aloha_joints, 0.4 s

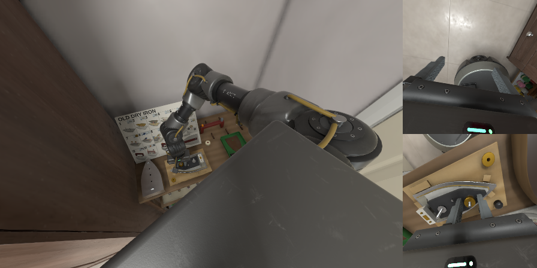R joints 77 15 -132 96 -45 -17 -162, 422 -163 858, 0 0 -100, 48 87 0, 33. L joints 0 4 129 37 3 -41 118, -57 451 570, 0 0 -100, 93 -36 0, 110. Torso joints 924. Base. Head -40 55. Camera 105 -47 1609, 44 -37 -82, -64 -77 0
[-0.005, 0.067, 2.248, 0.652, 0.048, -0.708, 2.061, 1.00, 1.345, 0.255, -2.309, 1.668, -0.789, -0.291, -2.827, 0.30, 0.924, 0.000, 0.000, 0.000, -0.698, 0.959]

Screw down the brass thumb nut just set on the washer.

[-0.007, 0.068, 2.248, 0.647, 0.047, -0.707, 2.061, 1.00, 1.247, 0.322, -2.110, 1.649, -0.949, -0.354, -1.955, 0.14, 0.924, 0.000, 0.000, 0.000, -0.697, 0.959]
